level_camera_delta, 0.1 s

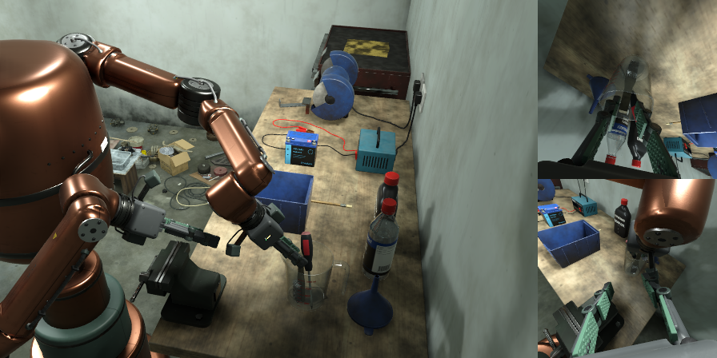R -135 682 738, 72 62 32, 61 -35 -71, 60. L 76 785 790, 56 81 20, -38 3 92, 32. Camera 951, 1 58 81, 100 -2 0

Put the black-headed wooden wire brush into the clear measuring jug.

R500500500500500500500 L499494499
